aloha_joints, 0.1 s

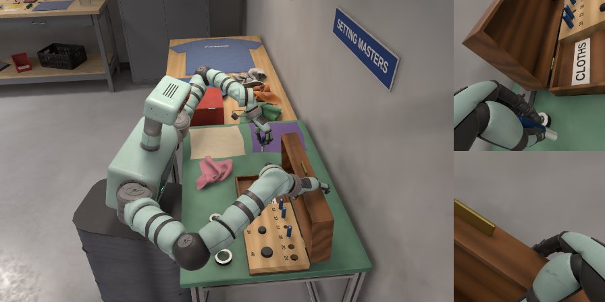R joints 103 67 -61 96 -116 62 -149, 646 -109 1061, 16 38 -91, 93 26 26, 81, tips 13 -9 104, 18 88 104, 3 90 105. L joints 89 106 -59 129 114 -64 41, 470 269 974, 1 0 -100, -88 48 -1, 6, tips 12 -31 104, 18 -48 105, 4 -51 105. Torso joints 139. Base. Camera 539 -955 1847, -14 79 -60, 99 16 -2
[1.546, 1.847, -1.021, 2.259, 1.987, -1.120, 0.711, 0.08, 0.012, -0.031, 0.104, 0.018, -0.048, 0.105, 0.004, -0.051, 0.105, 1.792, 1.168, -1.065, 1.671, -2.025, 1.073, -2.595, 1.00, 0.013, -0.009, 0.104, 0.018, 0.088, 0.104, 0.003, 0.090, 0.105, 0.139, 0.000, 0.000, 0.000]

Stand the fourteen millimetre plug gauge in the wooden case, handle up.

[1.556, 1.859, -1.005, 2.344, 1.966, -1.134, 0.822, 0.00, 0.014, -0.049, 0.096, 0.017, -0.038, 0.101, 0.004, -0.041, 0.101, 1.822, 1.092, -1.097, 1.541, -2.000, 1.101, -2.667, 1.00, 0.013, -0.011, 0.103, 0.018, 0.089, 0.104, 0.003, 0.090, 0.105, 0.139, 0.000, 0.000, 0.000]
